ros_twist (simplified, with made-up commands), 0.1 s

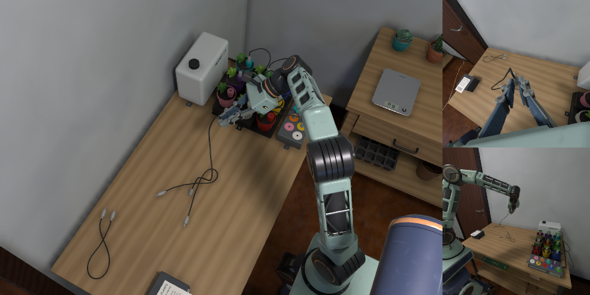R 498 -248 402, 57 42 -70, 58 -81 -1, 12. Base. Camera 179 416 1511, 22 -44 -87, -89 -46 0

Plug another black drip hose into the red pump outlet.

twist: {linear: {x: 0.002, y: -0.013, z: -0.001}, angular: {x: 0.00, y: 0.00, z: 0.00}}
gripper: {position: 0.000}
cmd_vel: {linear: {x: 0.000, y: 0.000}, angular: {z: 0.00}}
